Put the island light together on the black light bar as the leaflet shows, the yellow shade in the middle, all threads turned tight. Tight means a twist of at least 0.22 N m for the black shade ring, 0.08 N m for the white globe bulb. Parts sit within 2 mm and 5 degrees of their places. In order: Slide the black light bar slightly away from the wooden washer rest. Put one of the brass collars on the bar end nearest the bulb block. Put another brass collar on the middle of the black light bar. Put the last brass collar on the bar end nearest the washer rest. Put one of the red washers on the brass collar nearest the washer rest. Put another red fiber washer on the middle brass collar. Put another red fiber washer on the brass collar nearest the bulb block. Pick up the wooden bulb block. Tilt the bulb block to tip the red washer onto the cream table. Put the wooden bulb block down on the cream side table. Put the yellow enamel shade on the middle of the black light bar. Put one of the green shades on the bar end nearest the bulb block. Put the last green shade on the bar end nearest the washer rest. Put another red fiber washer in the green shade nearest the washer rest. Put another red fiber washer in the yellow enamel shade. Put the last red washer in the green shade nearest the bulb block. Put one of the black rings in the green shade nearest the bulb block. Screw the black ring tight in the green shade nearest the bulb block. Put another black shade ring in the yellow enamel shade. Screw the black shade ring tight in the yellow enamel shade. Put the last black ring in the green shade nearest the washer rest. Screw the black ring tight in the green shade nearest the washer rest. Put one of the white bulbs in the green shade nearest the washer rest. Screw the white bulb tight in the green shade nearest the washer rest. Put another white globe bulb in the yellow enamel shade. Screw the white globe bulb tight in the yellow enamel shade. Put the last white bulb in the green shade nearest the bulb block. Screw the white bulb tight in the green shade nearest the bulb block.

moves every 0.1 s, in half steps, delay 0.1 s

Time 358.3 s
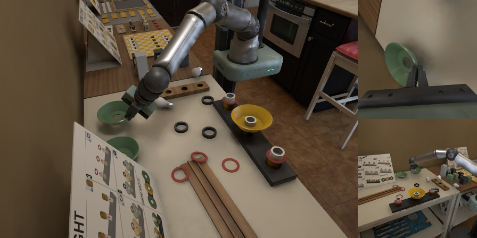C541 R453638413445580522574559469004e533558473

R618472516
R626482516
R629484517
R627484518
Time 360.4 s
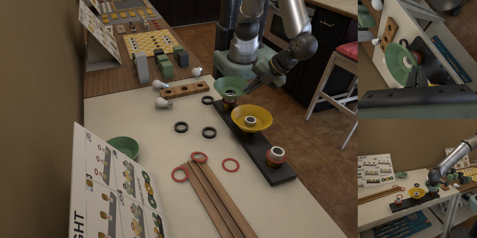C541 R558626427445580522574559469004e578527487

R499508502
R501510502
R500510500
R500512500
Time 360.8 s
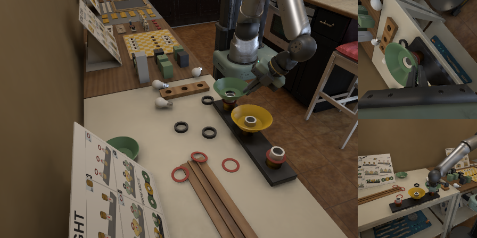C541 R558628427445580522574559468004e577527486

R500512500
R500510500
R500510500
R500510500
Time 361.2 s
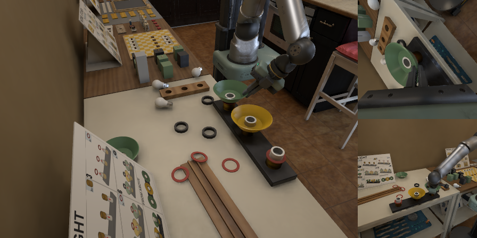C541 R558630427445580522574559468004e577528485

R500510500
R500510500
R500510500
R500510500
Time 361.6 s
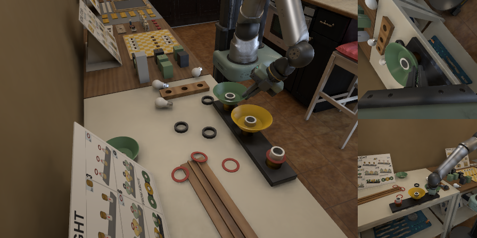C541 R558633427445580522574559468004e577529484

R500508500
hold
hold
R501500502500500500518
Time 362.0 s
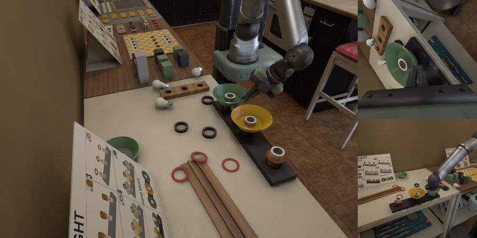C541 R558634427444580522574560468004e578529483

hold
hold
hold
R502498499
R511484495
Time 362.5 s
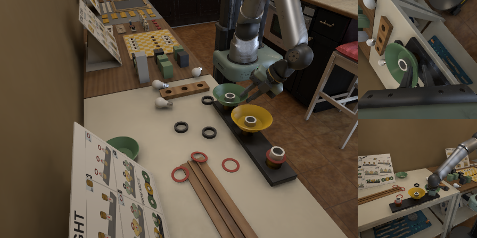C541 R558634427444580522574560468022e578529483

R522466491
R515450487500498500500
R497440484500494500500
R454460472499488498500e477492513
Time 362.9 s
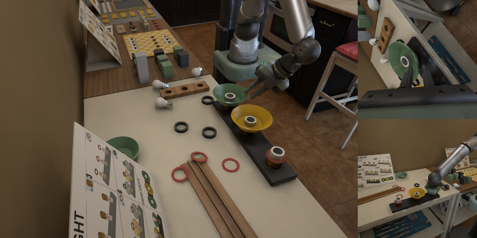C541 R561625425444580521574560470022e579527487

R407492455499482498503
R381510446501480498500
R383512446501478498500
R381510445499474498500
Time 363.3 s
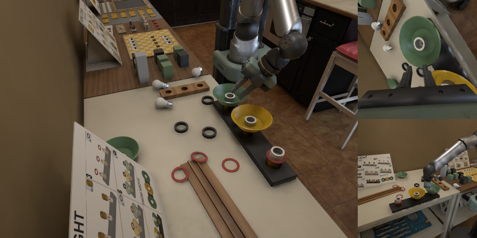C541 R540623415444581514579558480025e570529484

R381510446498474499500
R381510446498474501500e445526483
R381512445498474501500
R381512445498474501500
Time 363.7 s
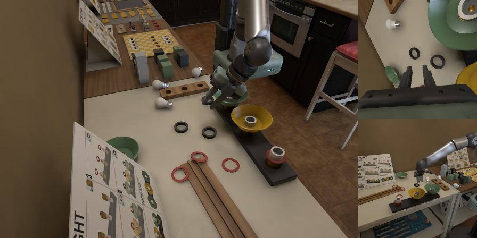C541 R514625403443582503582557496025e558535480

R382510444499474502500
R381512445499474502500
R381512445499474502500
R386510447499476502500
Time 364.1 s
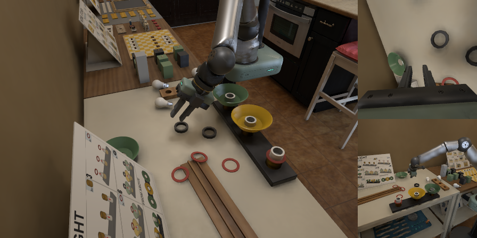C541 R487628391443582491581558511025e545546475

R392512447499480504500e435572478
R419522460499484502500
R454534479499488502500
R484524488
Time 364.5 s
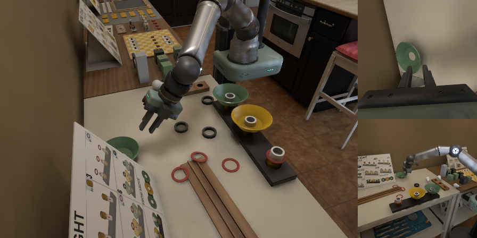C541 R467632382443581484578559522025e534559471

R496510495
hold
hold
R495526497500498500500
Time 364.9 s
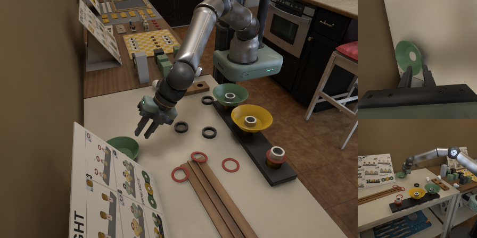C541 R465634381443580482577560523025e534560471

R488550495
R479558494
R477550492
R477538492
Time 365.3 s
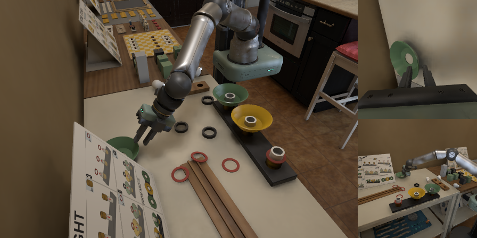C541 R462644380443580482577560524025e531568468

R484524495
R493510498
hold
hold
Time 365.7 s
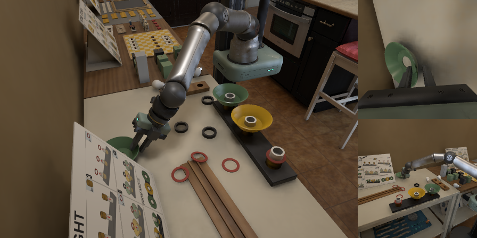C541 R459649379443580482577560524025e530571467

R500500500500500500475
hold
hold
hold
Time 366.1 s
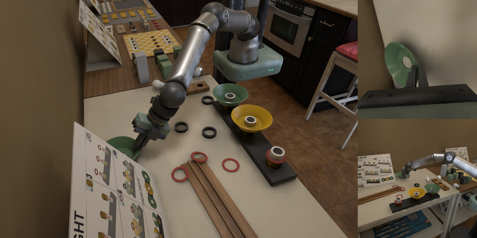C541 R459648379443580482576560524004e530571467

hold
hold
R504476499
R510448499
R529424498
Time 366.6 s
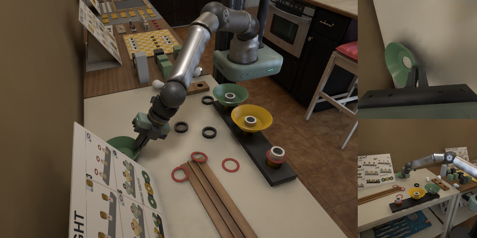C541 R460645379443580482577560524004e531568467

R555420494
R586434488
R609458486e550448506
R621478486
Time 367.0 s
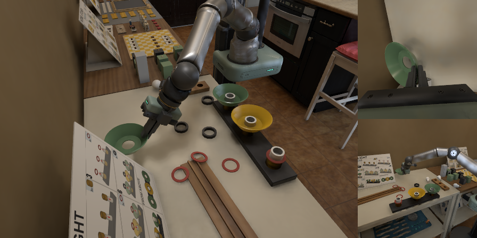C541 R475630377443580482577560524004e540556469

R624486487
R625490485
R625492485
R625490485
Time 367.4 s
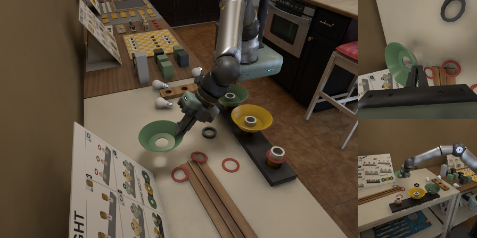C541 R503627374443580482577560524004e554549468

R625488485e550488493
R623490485
R623492485
R628490486
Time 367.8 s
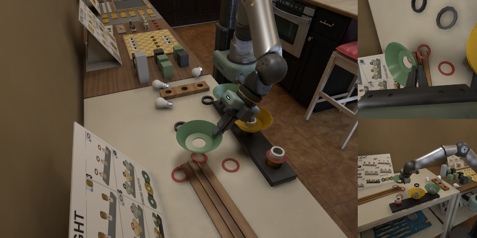C541 R531625371443580482577560524004e566547466

R626490487
R625490485
R623492485
R621492486
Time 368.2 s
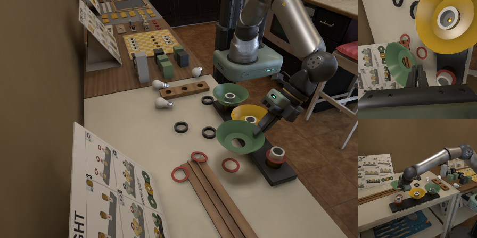C541 R559623367443580482577560524004e579549462

R611494487e547526482
R579512491e531526484
R538526495499500498500e519518488
R516520497e509508495
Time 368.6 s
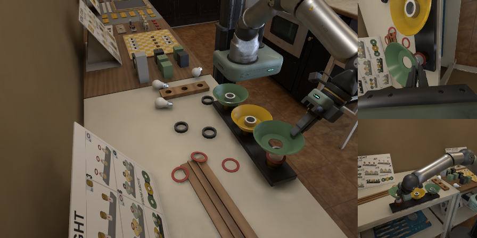C541 R580624365443580482577559524004e587555459

hold
hold
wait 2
R500500500
R500504500
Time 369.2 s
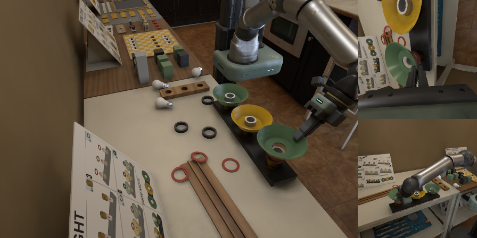C541 R581626365444581482577559524004e588555459

R500508500
R500510500
R500510500
R500510500
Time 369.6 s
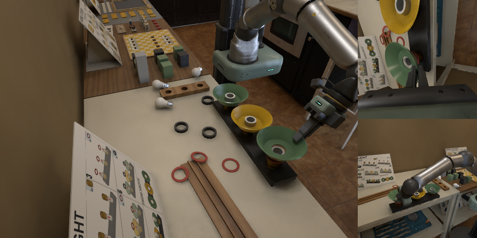C541 R581628365444581482577559524004e588556458

R500510500
R500510500
R500510500
R500510500
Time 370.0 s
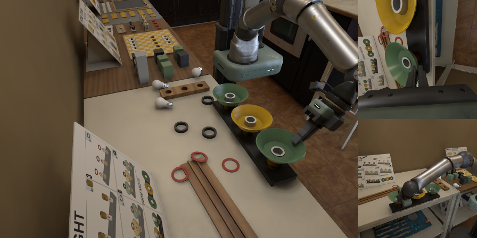C541 R581630365444581482577559524004e588556458

R500510500
R500510500
R500510500
R500510500
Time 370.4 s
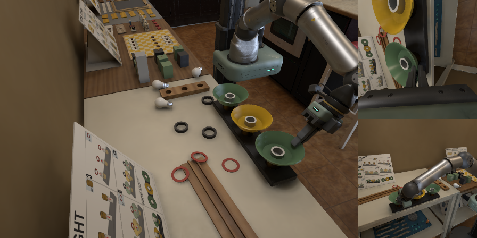C541 R581633364444581482577559524004e588557457

hold
hold
hold
R500500500500500500518
hold
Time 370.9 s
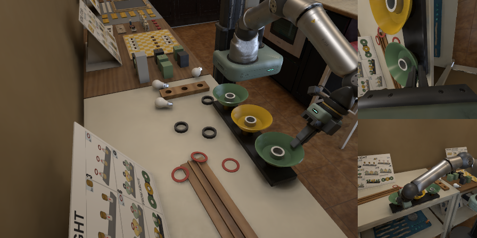C541 R581634364444581482577559524004e588557457

hold
hold
R505494503
R516476505
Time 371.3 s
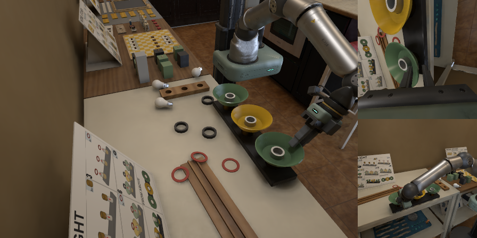C541 R581633365444581482577559524022e588557457

R523456508498502499500
R521440508494510494500
R495440506489524485500
R448458499482542474500
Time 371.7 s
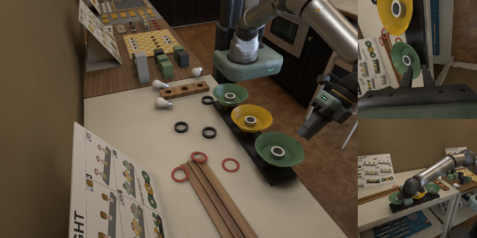C541 R584621366447583483582555514022e588552460

R406480495479556467500
R389496492478564463500e420504499
R387504493480568462540
R388508495484570463540
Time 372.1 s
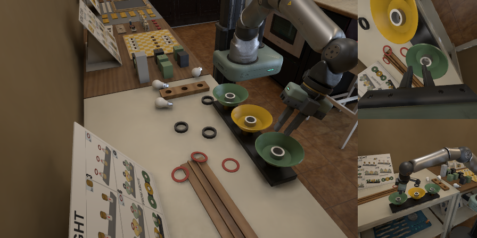C541 R561619365465593490589529464040e573553460

R396516494487572464525
R406530495492574467500
R426548498496572468500
R449568499499566471500
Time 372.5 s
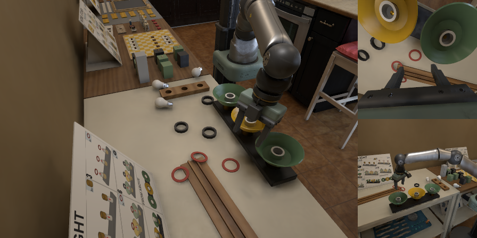C541 R541626364487599497559505419065e559565456

R468574499502556479500
R485564498502540485500
R496544499501522491500
R498520501501508498500
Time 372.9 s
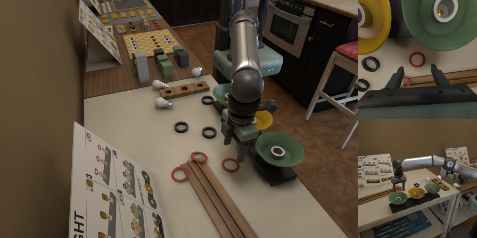C541 R536639364500600501531501405065e554576452

R500506500500502500500
hold
hold
R500520500
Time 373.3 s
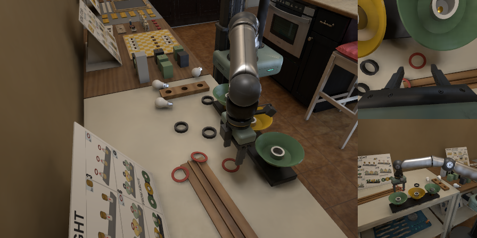C541 R536640364500600501530501405065e554576452

R500540500
R500550500
R501548502498500499500
R500536500
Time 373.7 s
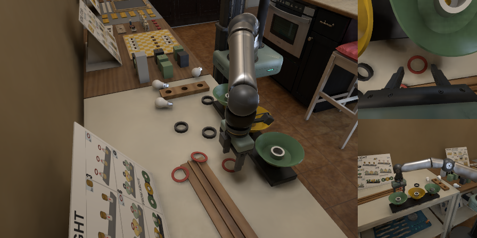C541 R537650364500600500530500405065e553578452

R500522500
R502512499
R500504500
hold
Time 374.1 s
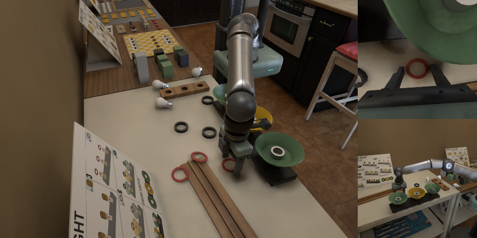C541 R537653364500600500530500405065e553578452

R500502500500500500483
hold
hold
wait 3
R500476500500500500490
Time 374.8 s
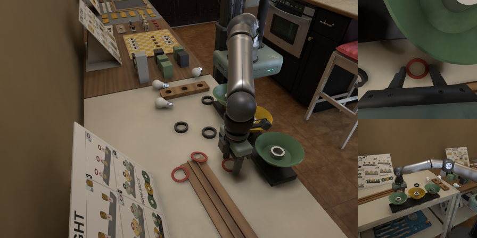C541 R537653364500600500530500405055e553578452

R500446500
R500418500500504500500
R502406499500506500500
R514400498500508500500
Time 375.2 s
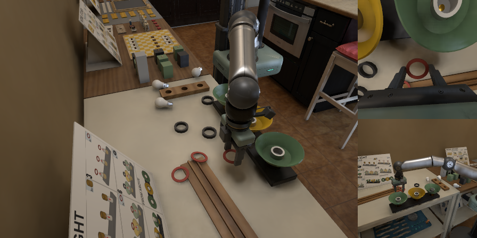C541 R537637364500600499528499404055e554574453

R530408497500510500500
R567440492500512500500
R599474489500514500500e541484496
R613504486500512500500
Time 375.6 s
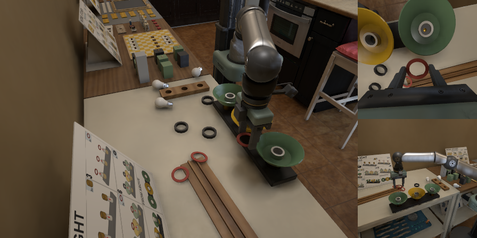C541 R551623363500600499519499402055e562570453

R605522489499508498500
R575534492499506498500
R538536495500504500500
R512524498
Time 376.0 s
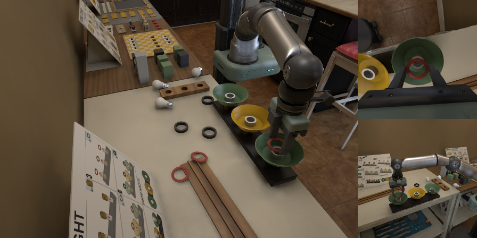C541 R567630361500600499513499401055e569570451

hold
R500500500
hold
hold
R500504500
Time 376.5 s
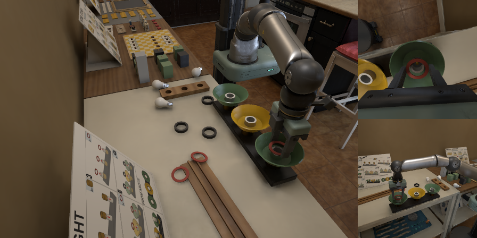C541 R568631361500600499513499401055e569570451

R500510500
R500512500
R500512500
R500512500
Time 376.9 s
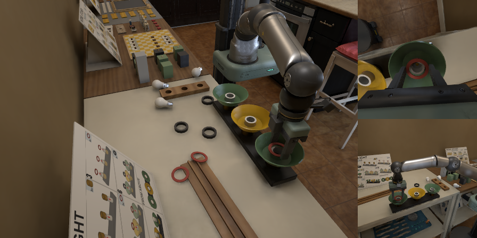C541 R568633361500600499513499401055e569570451

R500510500
R500510500
R500512500
R500512500
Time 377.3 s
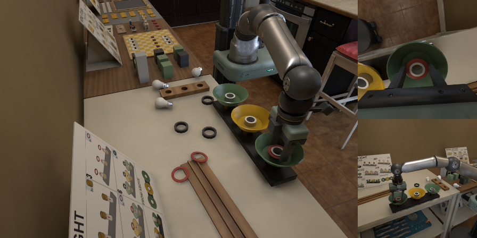C541 R568635361500600499513499401055e569570451

R500510500
R500510500
R500510500
R500506500
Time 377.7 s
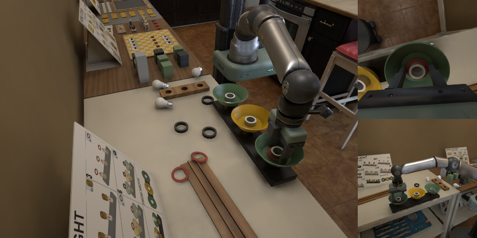C541 R568638360500600499513499401055e568571451

R500502500
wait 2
R500500500500500500510
R500500500500500500504
hold
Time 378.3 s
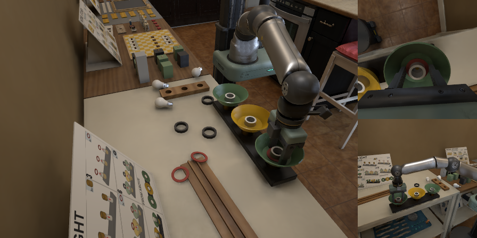C541 R568638361500600499513499401061e568571451

hold
R500494500
R498470501
R487448500498498501500
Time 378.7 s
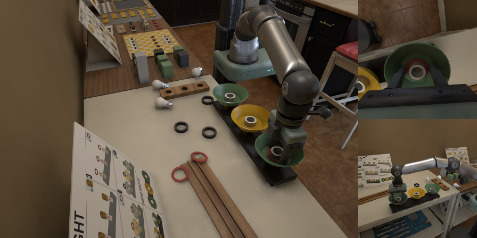C541 R568637361500600499513499401059e569570451

R453444498494490506500
R413456495490484514500
R383480494489480518500
R370502492489476520506
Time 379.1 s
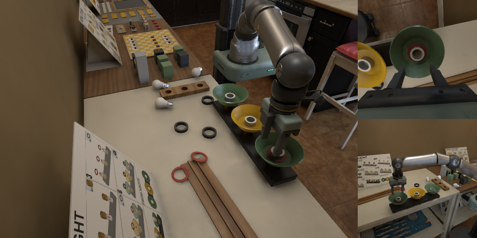C541 R554626360494600493522495403059e563566454

R365512491487474521500
R364512492488474522500
R364510493489474524500
R368514492491476524500e447512512
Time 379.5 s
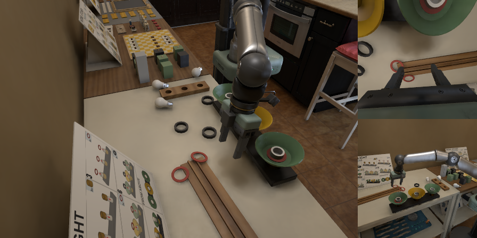C541 R524628358480596482542492410065e553565457

R374520492491478524500
R391534493492480521500
R434544495495484516500
R472544496497490511500
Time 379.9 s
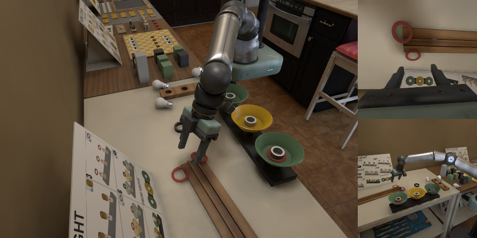C541 R498634357468591473558496418065e544570459

R493526498
hold
hold
hold
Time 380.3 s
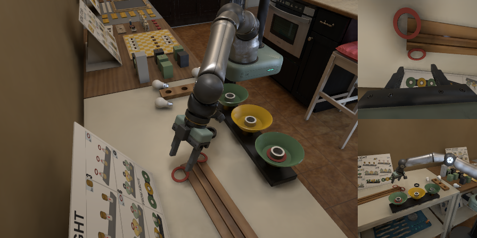C541 R496639357466589471560497420065e544570459

R499520498
R496538495499500502500
R494548494
R494544494
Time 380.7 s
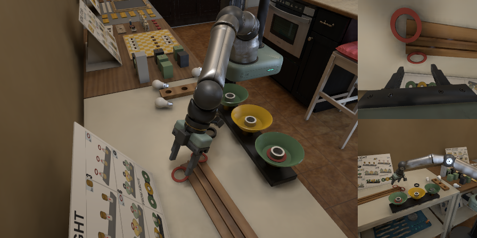C541 R496646356465589470560497420065e544574457

R496536493
R496522495
R499510498
R500504500
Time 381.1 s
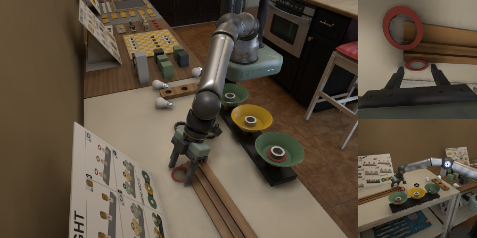C541 R495651355465589470560497420065e543578456

hold
hold
R500500500500500500488
hold
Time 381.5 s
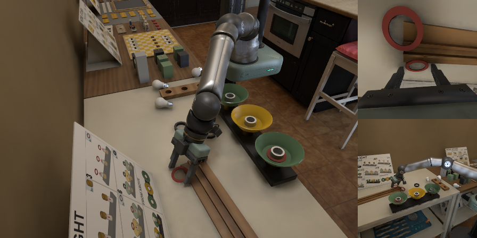C541 R495651355465589470560497420056e543578456

hold
R500500500500500500497
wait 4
R500500500500500500511
hold
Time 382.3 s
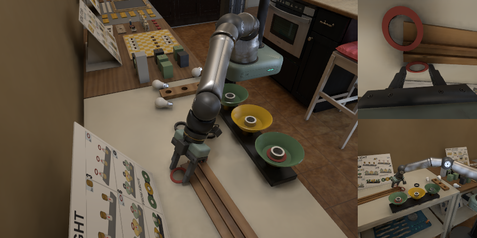C541 R495652355465589470560497420065e543578456

hold
hold
R501490502
R503476503
R506464505
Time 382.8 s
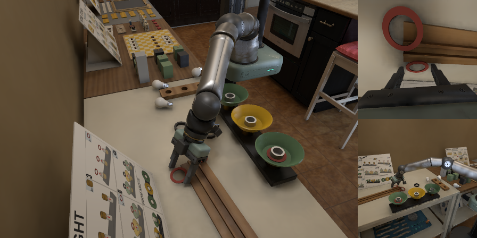C541 R495650355465589470560497420065e543576456

R508458506
R509458508
R507464508
R503476503
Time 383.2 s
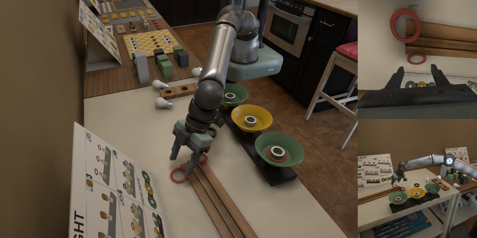C541 R497641357465589470560497420065e545569459

R501490502
hold
hold
hold
